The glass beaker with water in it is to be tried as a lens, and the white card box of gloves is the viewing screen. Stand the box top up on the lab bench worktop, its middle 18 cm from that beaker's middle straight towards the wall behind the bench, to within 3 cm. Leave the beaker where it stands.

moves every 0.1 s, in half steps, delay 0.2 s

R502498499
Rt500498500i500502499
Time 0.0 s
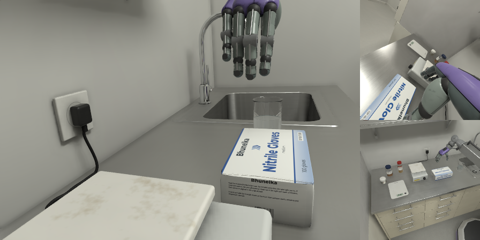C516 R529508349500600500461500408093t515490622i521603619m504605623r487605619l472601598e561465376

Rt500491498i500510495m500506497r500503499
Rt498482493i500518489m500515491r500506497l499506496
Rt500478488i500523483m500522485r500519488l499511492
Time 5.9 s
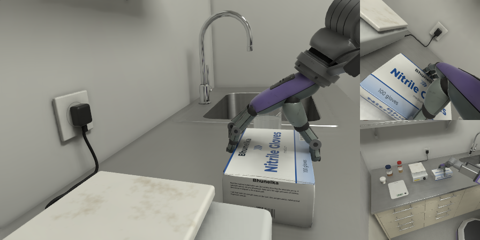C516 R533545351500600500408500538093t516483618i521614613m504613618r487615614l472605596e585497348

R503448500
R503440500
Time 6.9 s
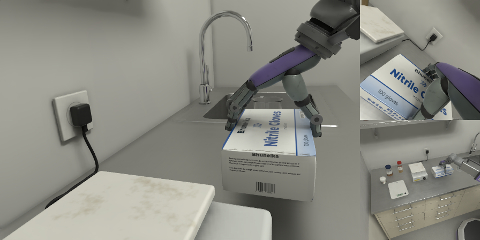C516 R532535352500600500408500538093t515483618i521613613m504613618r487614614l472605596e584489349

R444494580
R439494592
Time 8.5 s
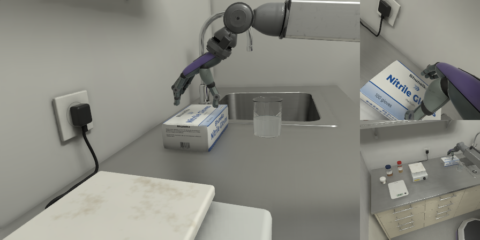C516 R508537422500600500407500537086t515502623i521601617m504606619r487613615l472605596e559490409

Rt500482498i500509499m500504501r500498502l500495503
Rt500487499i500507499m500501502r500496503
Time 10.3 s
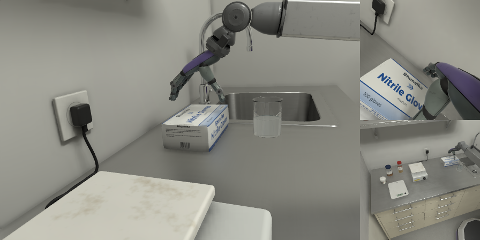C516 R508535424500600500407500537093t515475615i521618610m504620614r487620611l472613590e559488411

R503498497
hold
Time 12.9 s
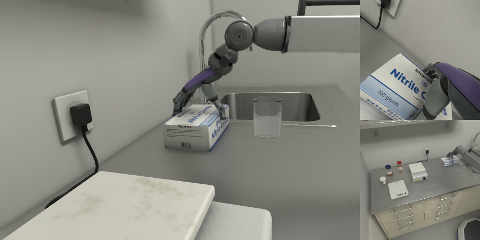C516 R508545419500600500408500540093t515482617i521613613m504613618r488615613l472605596e560497406

R501498523t499522505i499487505r500499501
R503498519t498522505
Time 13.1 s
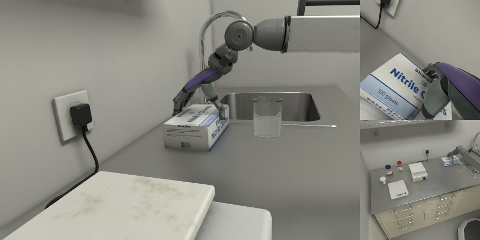C516 R508545421500600500408500539093t517482618i522613613m504613618r488614614l472605596e560497407

R503500513
R502500509t497521505r500496502
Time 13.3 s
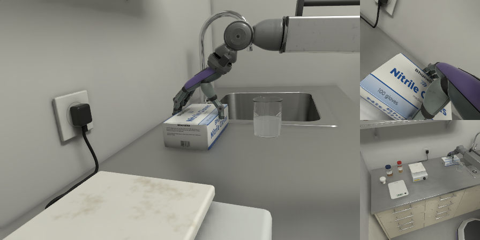C516 R508545423500600500408500539093t516482618i521614613m504613618r488615614l472605596e560497409

hold
hold
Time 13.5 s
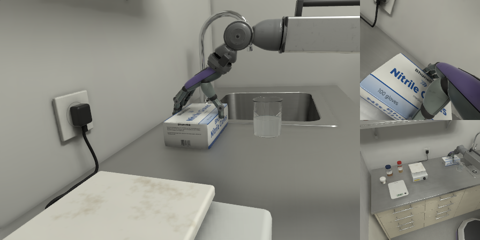C516 R508545424500600500408500539093t516482618i521613613m504613618r488615614l472605596e560497410

hold
Rt499517505i500490504m500494502r500497501
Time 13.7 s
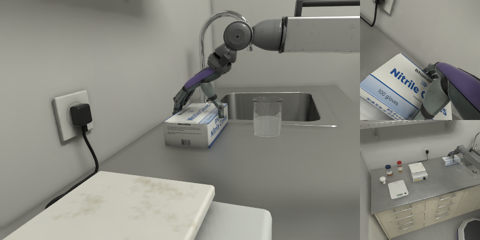C516 R508545424500600500408500539093t516481618i521614613m504613618r488614614l472605596e560497410

Rt499505502i500497502m500498501r500499500
Rt500500499i500501500m500501500r500501500
Rt498500499i500501499m500501499r500501500l500501499
Rt499500500m500501499r500501499
Rt499499500i500500499m500500499r500501499l500502498
Rt498497499i500502498m500502498r500503498l500504497
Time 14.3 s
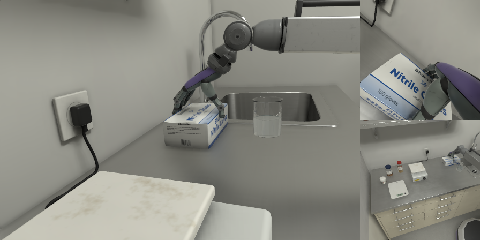C516 R508545424500600500408500539093t516481617i521616612m504615617r488616613l472605596e560497410

Rt499494497i500504496m500505495r500504497l500506496
Rt497494497m500506496l500507494
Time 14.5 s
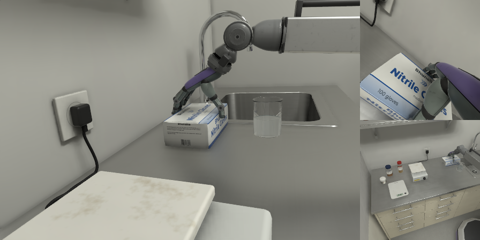C516 R508545424500600500408500539093t516480617i522616612m504615617r488617613l472606595e560497410

Rt499495497i500501499m500503498l499507494
R503496497t500497499l499504496
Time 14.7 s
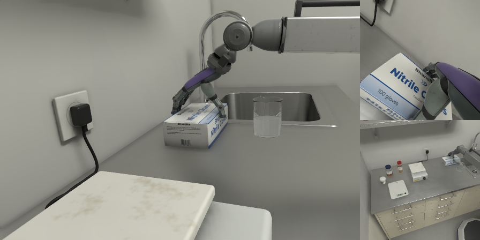C516 R508545424500600500408500539093t515477616i522619609m504618614r488619611l472610592e560497410

R503480497t501499500m500499501
R502460499i500499501
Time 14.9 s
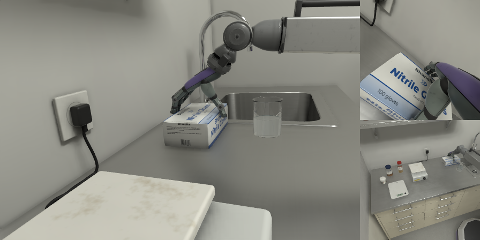C516 R508545424500600500408500539093t514476615i522619608m504621613r488620610l471614588e560497410

R502428499
R502406499
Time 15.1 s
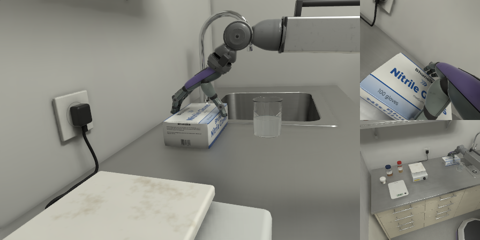C516 R508543424500600500408500539093t515474615i522619609m504620613r488620610l471615587e560495410

R502392499
R502394499
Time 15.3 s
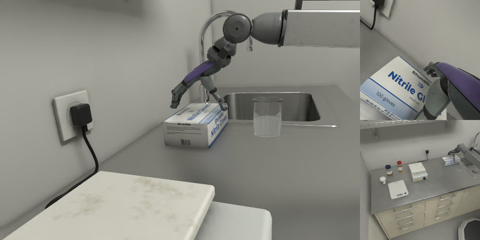C516 R508539424500600500408500539093t515474615i521618609m504620613r488620610l471615587e560492410

R502410499
R502436499
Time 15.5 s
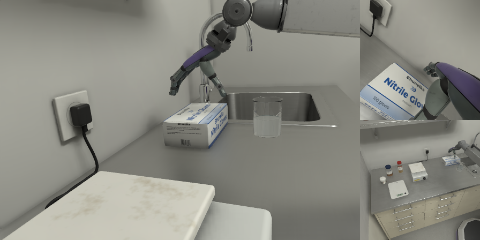C516 R508526424500600500408500539093t515474615i521618609m504620613r488621610l471615587e559479410

R502464499
hold
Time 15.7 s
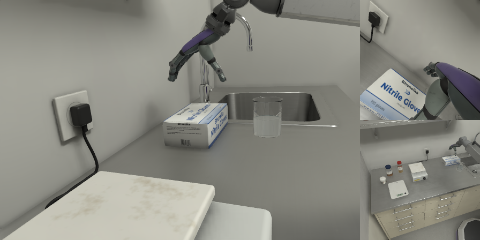C516 R508518424500600500408500539093t515474615i521618609m504620613r488621610l471615587e559473410

hold
hold
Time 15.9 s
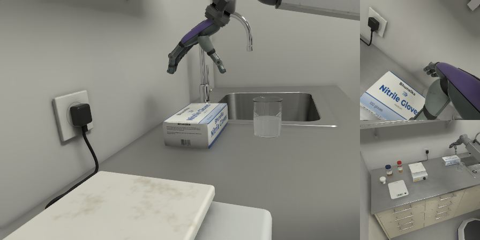C516 R508515424500600500408500539093t515474615i521618609m504620613r488621610l471615587e559471410

hold
hold
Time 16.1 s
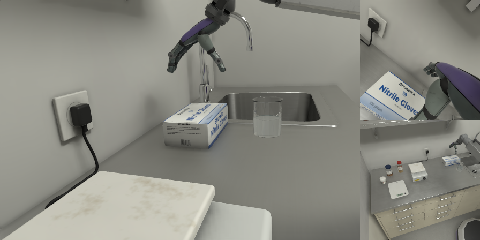C516 R508515424500600500408500539093t515474615i521618609m504620613r488621610l471615587e559471410

hold
hold
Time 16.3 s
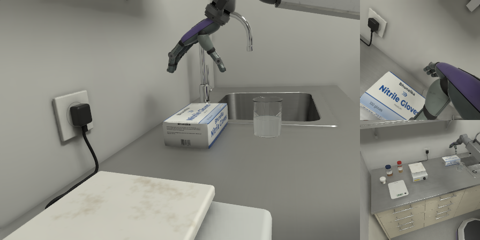C516 R508515424500600500408500539093t515474615i521618609m504620613r488621610l471615587e559471410

hold
hold
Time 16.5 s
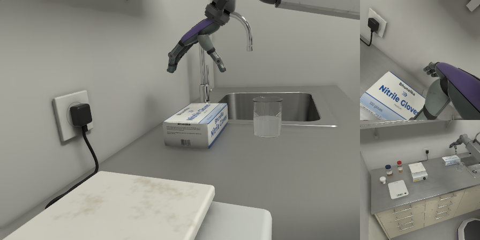C516 R508515424500600500408500539093t515474615i521618609m504620613r488621610l471615587e559471410

hold
hold
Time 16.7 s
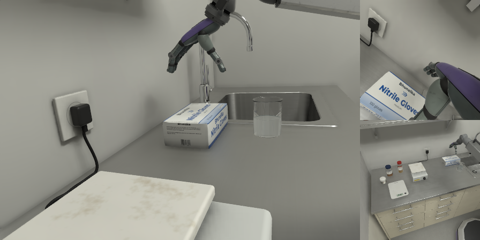C516 R508515424500600500408500539093t515474615i521618609m504620613r488621610l471615587e559471410

done
